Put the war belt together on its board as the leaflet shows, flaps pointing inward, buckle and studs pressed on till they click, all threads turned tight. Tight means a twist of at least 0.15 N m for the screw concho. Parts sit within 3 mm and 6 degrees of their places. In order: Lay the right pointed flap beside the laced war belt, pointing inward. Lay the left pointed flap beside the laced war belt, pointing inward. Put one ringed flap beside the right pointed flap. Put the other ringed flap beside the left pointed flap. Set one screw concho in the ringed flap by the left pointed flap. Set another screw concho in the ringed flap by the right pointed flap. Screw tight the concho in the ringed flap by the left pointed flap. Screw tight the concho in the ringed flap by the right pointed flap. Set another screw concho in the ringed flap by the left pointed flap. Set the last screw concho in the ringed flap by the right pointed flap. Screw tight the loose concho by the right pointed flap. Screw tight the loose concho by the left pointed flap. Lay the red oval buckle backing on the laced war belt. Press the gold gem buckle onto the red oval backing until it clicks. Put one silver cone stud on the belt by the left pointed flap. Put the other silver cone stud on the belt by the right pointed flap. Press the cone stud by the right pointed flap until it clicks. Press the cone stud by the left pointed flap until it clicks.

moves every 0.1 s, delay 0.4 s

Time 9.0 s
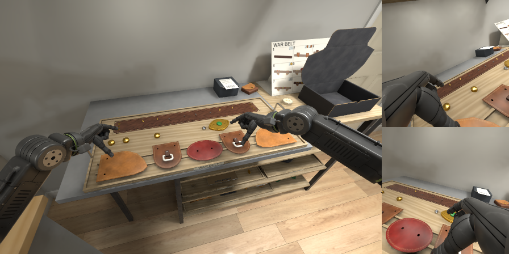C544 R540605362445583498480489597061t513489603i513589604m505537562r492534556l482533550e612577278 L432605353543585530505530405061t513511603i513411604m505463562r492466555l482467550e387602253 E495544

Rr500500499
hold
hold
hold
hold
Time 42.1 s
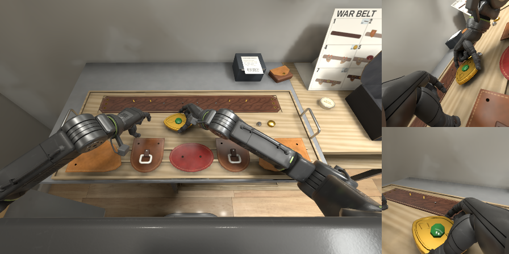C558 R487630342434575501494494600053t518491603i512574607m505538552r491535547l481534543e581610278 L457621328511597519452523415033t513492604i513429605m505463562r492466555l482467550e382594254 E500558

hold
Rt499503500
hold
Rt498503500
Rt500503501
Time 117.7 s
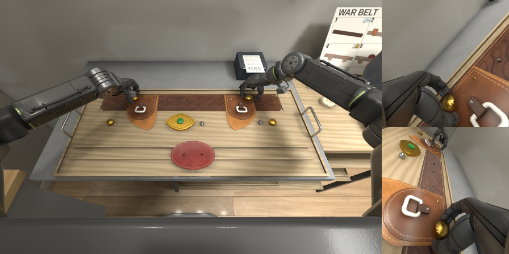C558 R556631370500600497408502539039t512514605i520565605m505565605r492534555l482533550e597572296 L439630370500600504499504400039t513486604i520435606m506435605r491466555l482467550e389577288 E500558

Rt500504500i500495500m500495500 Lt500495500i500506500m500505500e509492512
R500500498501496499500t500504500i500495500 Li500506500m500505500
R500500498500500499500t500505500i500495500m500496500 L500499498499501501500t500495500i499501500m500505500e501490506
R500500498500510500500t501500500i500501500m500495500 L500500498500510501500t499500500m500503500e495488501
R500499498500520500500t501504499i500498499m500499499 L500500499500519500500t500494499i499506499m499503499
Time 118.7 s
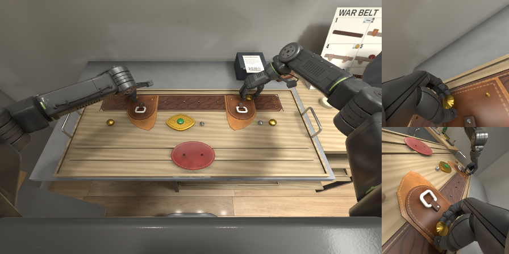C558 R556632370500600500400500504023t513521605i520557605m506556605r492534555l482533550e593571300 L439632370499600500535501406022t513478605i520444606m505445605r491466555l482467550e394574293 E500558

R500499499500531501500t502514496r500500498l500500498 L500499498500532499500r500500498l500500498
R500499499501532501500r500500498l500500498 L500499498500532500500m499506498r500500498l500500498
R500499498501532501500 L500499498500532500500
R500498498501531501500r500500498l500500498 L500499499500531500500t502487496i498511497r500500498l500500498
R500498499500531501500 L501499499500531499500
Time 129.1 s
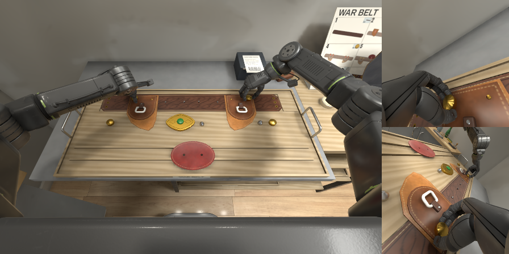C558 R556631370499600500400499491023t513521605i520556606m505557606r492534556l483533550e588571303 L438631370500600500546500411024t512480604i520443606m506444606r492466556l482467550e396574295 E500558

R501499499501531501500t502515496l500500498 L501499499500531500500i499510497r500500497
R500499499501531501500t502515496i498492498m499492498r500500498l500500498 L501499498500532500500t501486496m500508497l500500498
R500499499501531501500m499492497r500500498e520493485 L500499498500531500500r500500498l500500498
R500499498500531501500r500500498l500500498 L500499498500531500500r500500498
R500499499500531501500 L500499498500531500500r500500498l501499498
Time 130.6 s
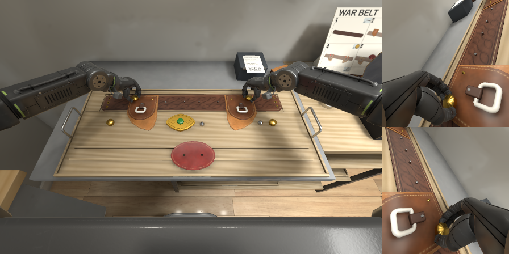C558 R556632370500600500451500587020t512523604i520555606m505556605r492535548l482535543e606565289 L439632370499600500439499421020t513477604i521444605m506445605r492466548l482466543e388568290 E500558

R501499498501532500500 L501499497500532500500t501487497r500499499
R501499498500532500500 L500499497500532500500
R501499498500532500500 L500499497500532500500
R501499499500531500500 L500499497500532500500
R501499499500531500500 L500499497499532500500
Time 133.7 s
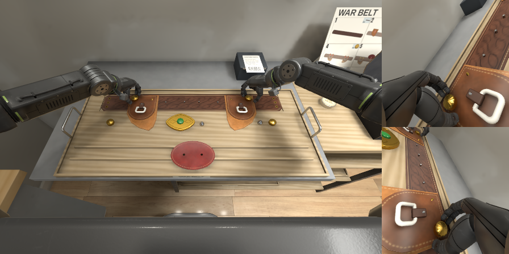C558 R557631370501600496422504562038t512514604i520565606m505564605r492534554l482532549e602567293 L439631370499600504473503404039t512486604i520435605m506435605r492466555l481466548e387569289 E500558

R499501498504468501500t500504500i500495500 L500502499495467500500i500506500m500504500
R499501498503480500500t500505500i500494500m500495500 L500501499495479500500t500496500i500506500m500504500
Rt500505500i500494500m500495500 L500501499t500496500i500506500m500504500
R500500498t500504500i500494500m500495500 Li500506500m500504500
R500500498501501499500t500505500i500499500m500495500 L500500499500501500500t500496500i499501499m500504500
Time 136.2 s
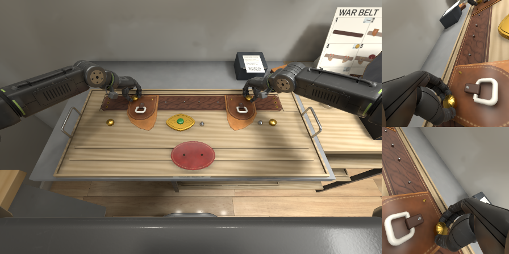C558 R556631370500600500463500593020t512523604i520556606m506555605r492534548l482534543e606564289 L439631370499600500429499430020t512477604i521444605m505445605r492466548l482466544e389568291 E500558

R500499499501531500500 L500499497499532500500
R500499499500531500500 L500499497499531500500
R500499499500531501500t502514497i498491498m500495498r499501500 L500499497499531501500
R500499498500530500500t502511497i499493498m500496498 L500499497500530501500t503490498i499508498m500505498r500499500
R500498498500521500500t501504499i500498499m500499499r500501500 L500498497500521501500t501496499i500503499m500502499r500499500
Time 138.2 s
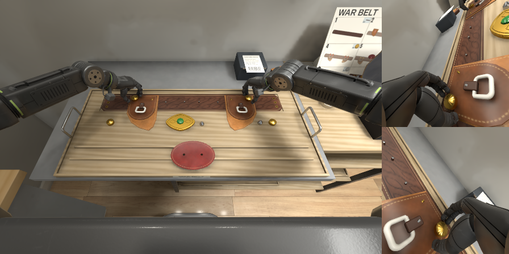C558 R556631370501600496451505587038t513514605i520565606m505565605r492534553l481533547e605564291 L438631370498600504439502421038t512485604i520435605m505435605r492466553l482467548e386567289 E500558

R498499499501453503500l500500501 L500499500501452498500
R499499498501454502500t500503500i500497500m500497500l501500501 L500499500501454498500t500498500i500503500m500503500l500499501
R499501498502460501500t500505500i500494500m500495500 L500501500498460499500t500495500i500505500m500505500e522510518
R499502498503468501500t500505500i500494500m500495500 L500502499496468500500i500505500m500505500e522503520
R499502498503480500500t500505500i500494500m500495500 L500502499496479500500t500496500i500505500m500505500
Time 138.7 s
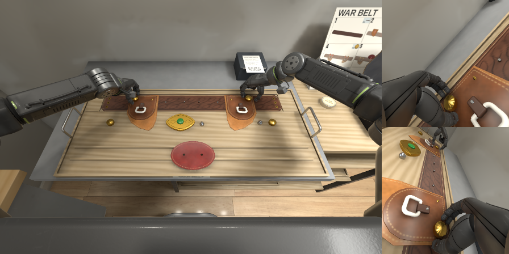C558 R556631370501600497406502533038t513514605i520565606m505565605r492534555l482533549e598570297 L439631370500600504506504400038t512485604i520435605m505435605r492466555l482468550e389571290 E500558

Rt500505500i500494500m500495500 L500500499497489501500t500497500i500505500m500505500
R500500498501496499500t500504500i500494500m500495500 L500500498t500497500i500505500m500505500
R500499498t500505500i500498500m500495500 Lt500497500i500506500m500505500
Rt500501500i500497499m500499500 Lt500496500i499501500m500501500
Rt500506498i500494498m500498499 Li499503499m500503499l500500499
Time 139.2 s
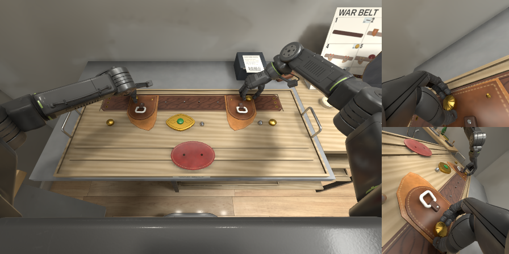C558 R556631370499600500400499493026t513519605i520558606m505559605r492534555l482533550e588571303 L439631370500600501545501411027t512481604i520441605m505441605r492466556l482467550e396573295 E500558

R501499498500505500500t501511497i499492498m500496498r500500498l500500498 L500499499500505500500t501491498i499505498m500505498r500500498l500500498
R501499498500515500500m500495498e514497492 L500499499500515500500t501486496i499509498m499508497l501500498
R500499498500524500500t501512497i499491498m500495498r500500497 L500499499500524500500i499508498r500500497l501500498
R500499498501529500500t502513497m499494498l501500498 L499499498500529500500t501485496i499509498m500509497l501500498
R500499498501531501500t503514496i498490497m499493497r500500498 L499499498500531500500r500500498
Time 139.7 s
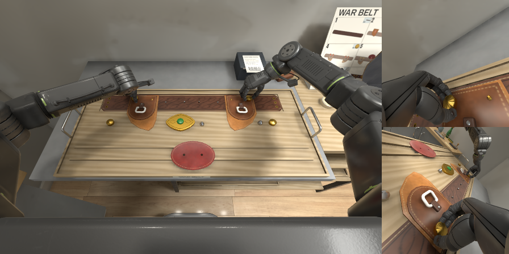C558 R556631370500600500400500492021t513522604i520556606m506555605r492534555l482533549e588571303 L439631370499600500546500411022t513478605i520444605m506444606r492466555l482467550e396573296 E500558

R500499498501532501500t503515496r500500498l501500498 L500499499500531500500t500486496r500500498l500500498e488491491
R500499498500532501500r500500498l500500498 L500499499500532499500
R500499498500532501500t503515496m500494498r500500498 L500499498500532499500r500500498l500500498
R500499499500532501500r500500498l500500498 L500499498500532499500
R500499498501532501500e513487491 L500499498500531500500r500500498l500499498
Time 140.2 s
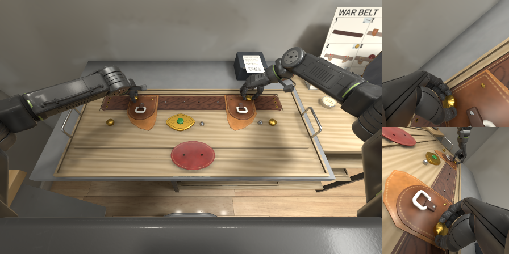C558 R556632370501600500404500529020t512523604i520555606m505555605r492533552l483533546e598570296 L439631370499600500510500400020t514478604i521445606m506445606r492467552l482467547e390571292 E500558

R500498498501531501500 L500499498500531500500
R500498498501531501500r500501499l500501499 L500499498500531500500
R500499498500531501500 L500499498501532499500t500486496r500499499l500499499
R500499498500531501500 L500499498501532499500
R500499498500531500500 L500499498500532499500
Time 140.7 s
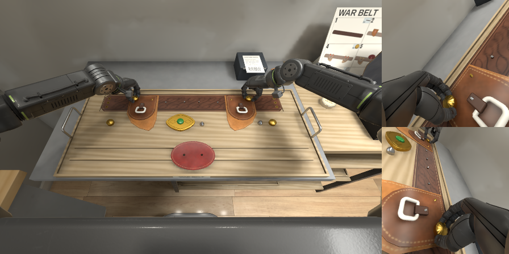C558 R556632370501600500427500568020t512522604i520555606m505554605r492533549l482533544e605566291 L439631370499600500466499406020t513477604i521445606m506444606r492467549l482466544e387567290 E500558

R500499498500532500500r500501499l500501500 L500499498500532500500
R500499499501532500500 L500499498500532500500r500499499
R499499499501532500500 L500499498500532500500
R499499499501532500500 L500499498500532499500e517507514
R500499499501532500500i499489497r499501499 L500499498500532499500
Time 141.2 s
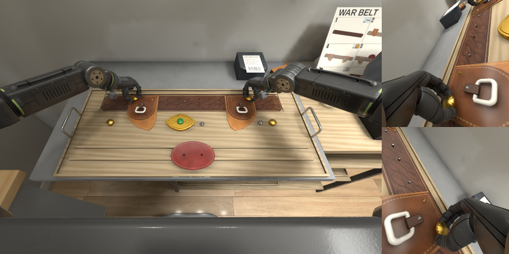C558 R556632370500600500463500593020t512523604i520555606m505554605r492534548l482534543e606563290 L439631370499600500428499430020t512477604i521445606m506444606r492466548l482465543e389568291 E500558

R500499499501532500500 L500499498500532500500
R499499499500531500500e487507511 L500499498500531500500t501486496r499499499
R499499499500531500500 L500499498500531500500
R499499499500531500500 L500499498500531500500
R499498499500526500500t502508498i499495499m500497499 L500499498500526500500t501493498i499504499m500505498
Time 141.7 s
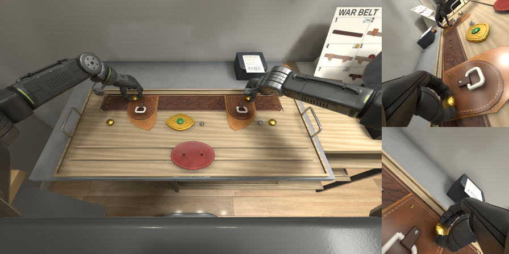C558 R556631370500600500507500600019t512523604i521555606m505554605r491536547l482535543e604567291 L439631370500600500405500468020t512477604i521445606m506444606r492465547l482465543e395570296 E500558

Rt501500500i500501500m500501500 L500498498t501500500i500499500m500501500r501501500
R500497499499502500500t500499500 L500498498501502501500t500501500m500499500
R500496499498490500500t501499500i500502500m500502500e503494499 L500496498504489501500t500501500i500498500m500498500
R500496499497478500500t501499500i500502500m500502500e508489496 L501496497505477500500t500501500i500498500m500497500
R500497499498467500500t501498500i500503500m500503500 L500496497504467499500t500502500i500497500m500497500
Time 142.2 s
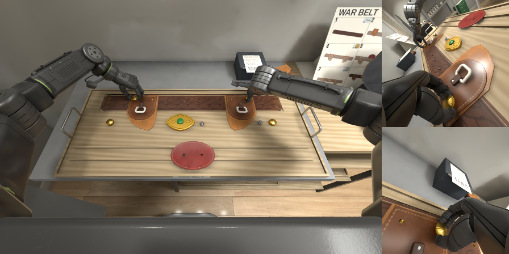C558 R556631370500600500544500590021t512521605i521555606m505555605r491536547l482535543e599569295 L439631370500600500400500506022t512478604i521445606m506444606r491464547l482465543e404572303 E500558

R500498499499459501500t500493500i500509500m500508500r500500502l500499502 L500498498502460498500t500507500i500492500m500492500r499500503l500501502e469494475
R500499499500455502500t500494500i499507500r500499503l501498503 L500499498501456497500t500506500i499493500m500494500r500501503l501502503
R501499499500454502500t500496500r500499506l500498505 L501499499501454497500m500496499r500501506l500502504
R501499499500454502500i499501499r500499505l500499502 L501499499501453497500l500501502
R501498499500454502500l500500501 L502498498502454496500l500500501
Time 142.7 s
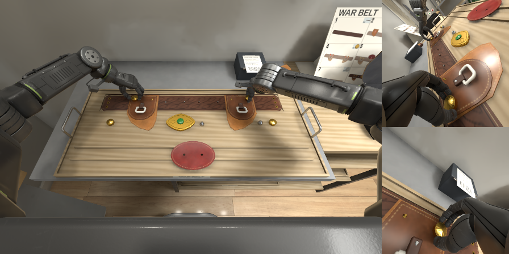C558 R556631370501600497515503599029t512518605i521560606m505559605r491536547l482535543e603566293 L439631370498600504403499475030t512482604i521440606m506439606r492465547l482465543e395571296 E500558

R501499500501454502500l501500501 L502499498502454496500r500500502l501500501
R501498500501454502500r500500502l500500502 L502498498501454496500
R500498501501454502500l500500501 L502498499501454496500r500500502l500500501
R499498500501453503500l500500501 L501498500502453497500l500500501e505508503
R499498499501453503500l501500501 L500498501502453497500l500500502
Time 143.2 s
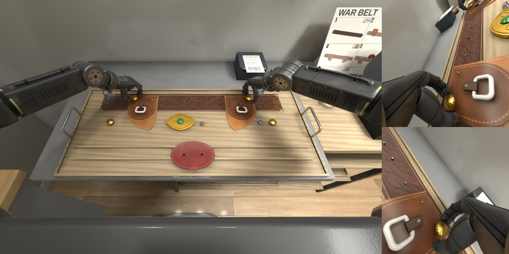C558 R556631370501600496451504587038t512514605i520564605m505564605r491534553l482533547e606563291 L438631370498600504438502421039t512486604i520435606m506435605r492466553l482467547e387566290 E500558

R498499499501453503500 L500498500502453498500
R498499499500453503500 L500498500501453498500
R498500499501457502500t500506500i500496500m500495500l500500501 L500499500500456499500t501495500i500507499m499505500
R499501498503463501500 L500502500497463499500
R499502497504474500500t500506500i500496500m500495500 L500503499495473500500t500495500i500506500m500505500
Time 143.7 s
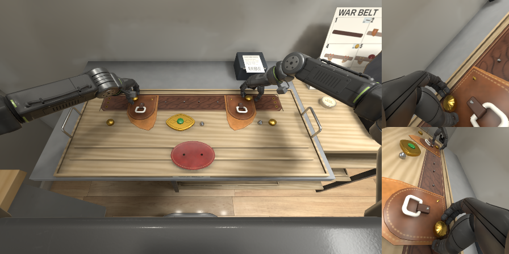C558 R557631370501600497408502539038t512514605i520564605m505564605r491534555l482533549e599569296 L439631370500600504499504400039t512486604i520435606m506435605r492466555l482467549e388569290 E500558

R500501497503485500500t500505500i500496500m500495500 Lt500496500i500504500m500505500
Rt500505500i500496500m500495500 Lt500496500i500504500m500505500
Rt500505500i500496500m500495500 Lt500496500i500505500m500505500
R500500498500505499500t500503500i500496500m500501500e502497500 L500500499500505500500t500496500i499500500m501500500
R500500499500515499500t500502499i500501500m500499499 L500500499500514500500t500498499i499502499m500502499
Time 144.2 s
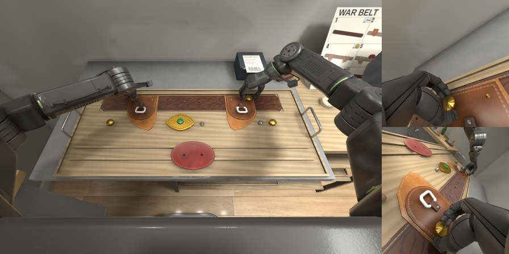C558 R556631370499600500400499493026t513520605i520560605m505558605r491534555l482533550e589571302 L439631370500600501545501411027t513481605i520442605m505441605r492466555l482467550e395573295 E500558

R500499499500524500500t501508498i500499500m500496499l501500499 L500500499500523500500t501492498i499504499m500504499r500500499l500500499e489492493
R500499498500529500500t501512497i499496499m500493498r500500497l501500498 L500499499500529500500t501487496i500508498m499507497r500500497l500500498
R500499498500530501500 L500499499500531500500t500490498i500506499m500505499l501500498
R500499498500531501500l501500498 L500499499500531500500i499506499l501500498
R500499499501531501500r500500498l501500498 L500499498500531500500r500500498l501500498
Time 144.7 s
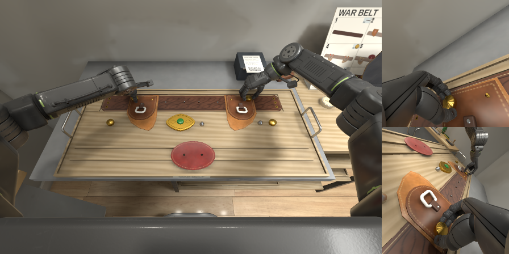C558 R556632370500600500400500504023t512522605i520558605m505557605r491534555l482533550e592570301 L439632370500600500535500406022t513478604i520443605m505443605r492466555l482467549e394573294 E500558

R500499499501531501500r500500498 L500499498500531500500m500505498r500500498
R500499499501531501500t502512497i500495499m500493498r500500498l500500498e515489489 L500499499500531499500r500500498l500500498
R500499499500531501500t501514496m500493497r500500498l500500498 L500499499500531499500t501490497i500507498m500506498r500500498l500500498
R500499499500531501500t501515495i499494498m499492497r500500498 L500499499500532499500t502488497i500508498m500507498r500500498
R500499499500532501500m499492497r500501498l500500498 L500499499500532500500t502486496i499509497m500507497r499500498l500499498
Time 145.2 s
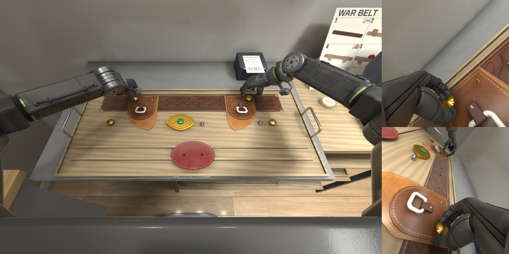C558 R556632370501600500411500546021t513523605i520557605m505557605r492534552l483533547e601569293 L439632370499600500492500400021t512477604i520444606m505444605r492466552l483467546e389570291 E500558

R500499498500532501500r500501498 L501499499501531500500r499499498
R500499498500532501500l500501499 L501499499501531500500
R500499498500531500500 L501499498500531500500i499508498l500499499
R500499499500531500500 L501499498500532500500
R500499499501532500500t501514496r500501499l500501499 L501499498500532500500e512506511
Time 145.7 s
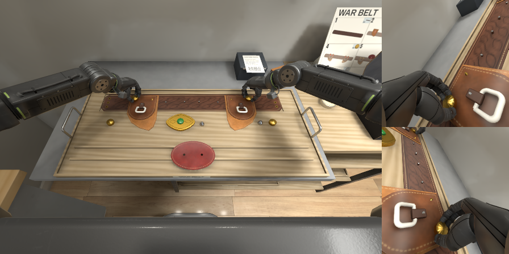C558 R556632370500600500444500583020t513524604i520557605m505556605r492535548l482533544e606564290 L439631370499600500445500416020t513477604i520444605m505444605r491466548l482466543e388567290 E500558

R500498499501532501500 L501499498500532499500r500499499l500499500
R500498499501532501500 L501499498500532500500
R500499499501532500500 L501499498500532500500
R500499499501532500500e488505511 L501499498500532500500
R500499499501531500500 L501499498500531500500
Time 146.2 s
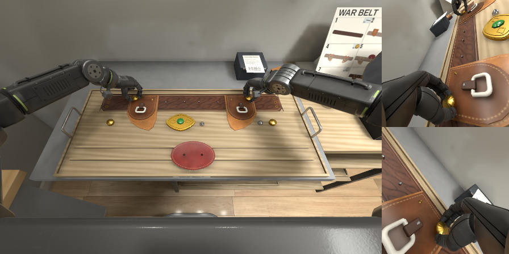C558 R556631370500600500485500599020t513524604i520557605m505557605r492536547l482535543e606564290 L439631370500600500415499448021t512477604i520444605m505444605r491465547l482465543e391569293 E500558

R501499499500531500500 L501499498500531500500
R501499499500531500500t500513497m500493498 L501499498500531500500
R501499499500526500500t500514496m500492497 L501499498500526500500
R500499499500517500500t500510497i500496499m500494498l500501500 L501498498500517500500
Rm500495498
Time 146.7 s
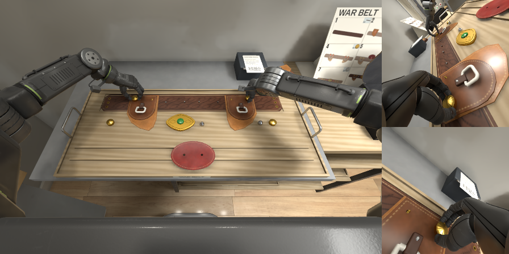C558 R556632370500600500525500597020t513524604i520557605m505556605r492536547l482535543e602567293 L439632370500600500401500485021t512477604i520444605m505444605r492465547l482465543e399572299 E500558

hold
hold
hold
R501498499500499500500t501508499i499498500m500496499 L500498498500499501500t502489497i499506498m500504499r500499500
R501497499500497500500t500503500i500499500m500498500 L500498498501497501500t501496499i500502499m500501499
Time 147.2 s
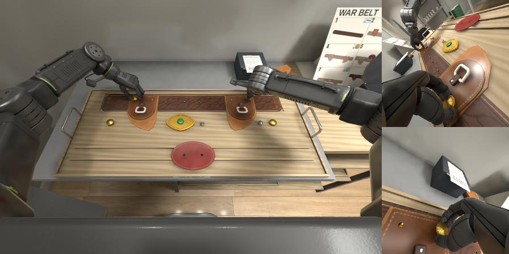C558 R556632370500600500547500588021t512523604i520556605m505556605r492536547l481535543e598569296 L439631370501600500400501509021t512478604i520445605m505445605r492465547l482465543e406572303 E500558

R501496499499490500500t500499500i500501500m500501500 L500497498503490501500t500501500i500499500m500499500r500501500
R501496499497483500500i500501500 L500496497505482500500t500501500i500499500m500499500r500501500
R501496499497472500500t500499500i500502500m500502500 L500496497505471499500t500502500i500498500m500498500e467496477
R501497499498463501500t500498500i500503500m500503500 L500497497504463498500t500502500i500497500m500497500
R501498499500457501500t500494500i500506500m500506500r500499501l500499501e516489487 L500498498502457498500t500505500i500494500m500494500r500500501l500501501
R501499499500454502500t500494500m500506500r500499504l501498504 L500499498501454497500t500506500i500493500m500494500l500500502
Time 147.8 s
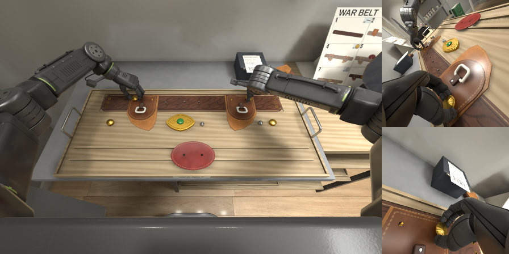C558 R556631370500600499542501591024t512521605i520557605m505557606r492536547l481535543e599568295 L439631370499600501400499503023t512479604i520444605m505444605r492465547l482465543e402572301 E500558

R501499499500454502500r500499503l500499503 L500499499501454497500m500495500r500501505l500501503
R501499499500454502500r500499506l501499504 L501499498501454497500r500501504l501502505
R501499500501454502500i500501500l500499503 L501498498501454497500
R501498500501454502500l500499503 L502498498501454496500r500500502l500500502
R500497501501454503500r500500502l500499502 L502498499501454496500r500500502l500500502
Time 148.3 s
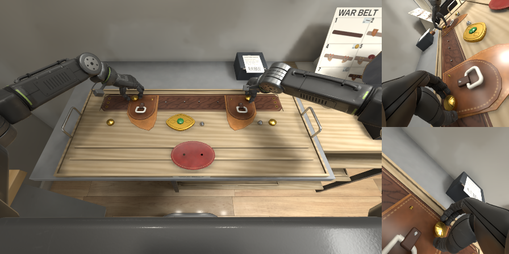C558 R556631370501600496489504599035t512516605i520563605m505563605r492535550l482534545e605564291 L438631370498600504413501451036t512485605i520437605m505437605r492465548l482465544e389568292 E500558

R499498500501453503500 L501499500502454496500
R499498500501453503500 L500498500502453497500r500500502
R499499499501453503500 L500498501502453498500e512512509
R499499499501453503500 L500498500502452498500
R498499498501454502500t500504500i500498501m500497500 L500499500501454498500t500497500i500502500m500502500r500500501
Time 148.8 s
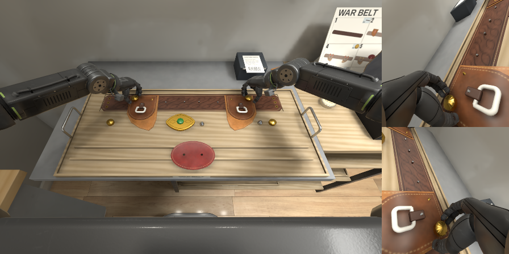C558 R557631370502600496431504572037t512514605i520564605m505565605r492534555l482533549e604565292 L439631370499600503460503408039t512487604i520435605m505436605r492466553l482467549e386567289 E500558

R499500498502460502500t500506500i500496501m500495500 L500500500498460499500t500495500i500505500m500504500
R499501498504468501500i500495500m500495500 L499502500495468500500t500495500
R499502498503480500500t500505500i500493500m500495500 L500502499495479500500t500495500i500505500m500504500
Rt500505500i500493500m500495500 Lt500496500i500505500m500504500
R500500498501496499500t500505500i500494500m500495500 Lt500496500i500505500m500504500
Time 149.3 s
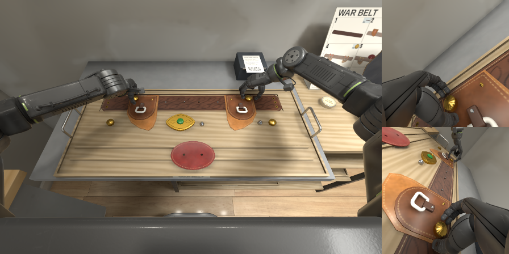C558 R556631370500600497401501515035t512516605i520564606m505563605r492534555l482532549e592570301 L439631370500600505524505403037t512485605i520436605m505436605r492466555l482467550e392572293 E500558

R500500498501500499500t500503500i500499500m500499500 L500500499500500500500t500496500i500505500m500504500
R501500498500509499500t501506498i499495498m500497498e508496495 L500500499500509500500t500495500i500499500m500499500
R501500498500519500500t501512497i499493498m500495498r500500498l501501499 L500500498500519501500t500499500i499501500m500501500e491493495
R501499498500527500500t501516495i499490497m500493497l501500498 L500499498500527501500t501494498i499504499m500503499r500500499
R500499498500531501500t502514496r500500497 L499499499500530500500t501489497i499508498m500507498r500500497l500500498
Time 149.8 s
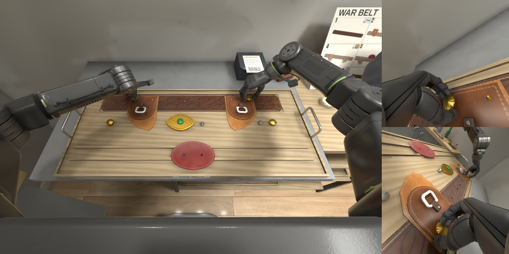C558 R556631370500600500400500492022t512522605i520557606m505557606r492534555l482532549e588571303 L439631370500600500546500411024t512479605i520443606m505442605r492466556l482467550e396574296 E500558

R500499498500532501500t503514495i498490497m500492497l500500498 L499499499500531500500t501486496i499509498m500507498
R500499499500532501500t504514496r500500498l500500498 L500499499500532500500t500487496l501500498
R500499499501532501500r500500498 L500499499500532500500t499486496i499508498m499507498r500500498l501499498
R500498499501532501500r500500498l501501498 L500499499500532499500r500500498
R500498498501531501500 L500499499500532499500r500500498l500500498
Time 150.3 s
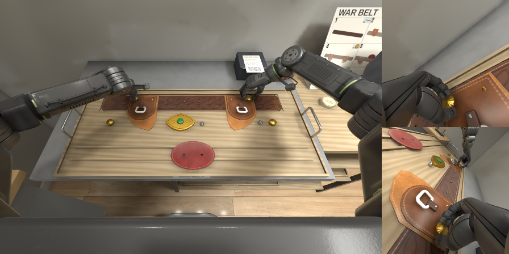C558 R556631370501600500402501521020t511524604i521556605m505556605r492534553l483532548e597569297 L439631370499600500519500402021t514477604i520444605m505443605r492466554l482467549e391571292 E500558

R501499498500531500500r500500498l500501498e511487492 L499499499500532500500
R500499498500531501500 L499499499500531500500r500500498l500500498
R500499498500532501500 L499499499501531500500
R500499498501532501500r499501498l500501499 L500498499501531499500
R500499498500531500500 L500498499501531499500r500499498l500499498
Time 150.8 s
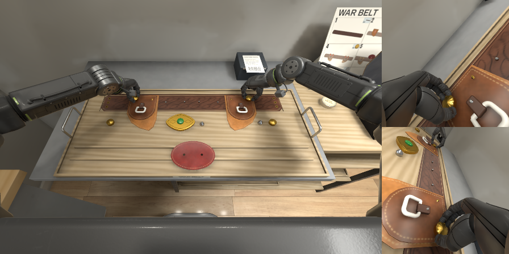C558 R556632370500600500421500561020t512523604i520556605m505556605r492534550l483534545e604566291 L439632370499600499474499404020t513476604i520445605m504444605r492466551l482466546e388568290 E500558

R500499499500531500500 L500499499500532499500
R500499499501531500500 L500499499500532500500
R500498499501532500500e495503505 L500499499500532500500
R500498499501532500500t503515496m499493498r500501499 L500499499500532500500t499486496r499499499
R500498500501532500500 L500499499500532499500
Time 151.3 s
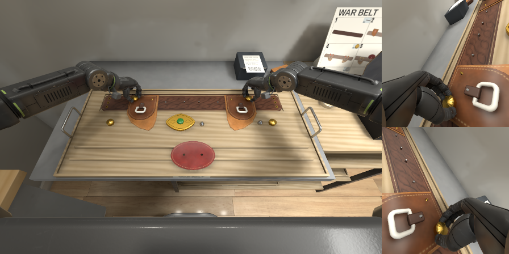C558 R556632370500600500455500589020t512524604i520556605m505556605r491535548l482535543e606563290 L439631370499600500435500424020t513476604i520445605m504444605r492466548l482466544e388568291 E500558

R500499499501532500500 L501499499500532499500e521503517
R500499499501532500500 L501499499500531500500
R500499499500532500500 L501499499500531500500
R500499499500531500500 L501499499500531500500
R500499499500529500500t501512497i499492498m500496499 L501498499500530500500t499490497i499505499m501505498r500499500
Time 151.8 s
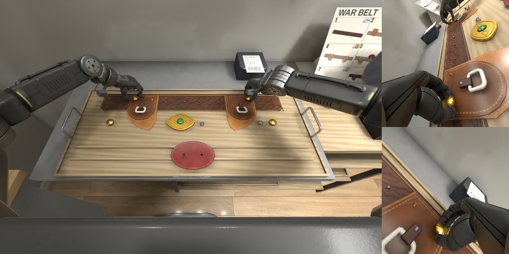C558 R556631370500600500498500600020t513523604i520556605m505555605r491535547l482535543e604565292 L439631370499600500408500460020t513476604i520445605m504444605r491465547l482465543e394571295 E500558

R500498499500520500500t500504499i500498500m500499500 L501498499500521500500t500496499i500502499m500502499
R500498499500509500500t500499500i500501500m500501500 L501498498500509501500t500501500i500499500m500499500r500501500
R501497499499495500500i500502500m500501500 L501497498502495501500i500498500m499498500r500501500
R501496499497484500500t501499500i500502500m500502500e505492498 L500496497505484500500t500501500i500498500m500498500
R500496499497472500500t501498500i500503500m500503500e511489493 L500496497505472499500t500501500i500497500m500497500
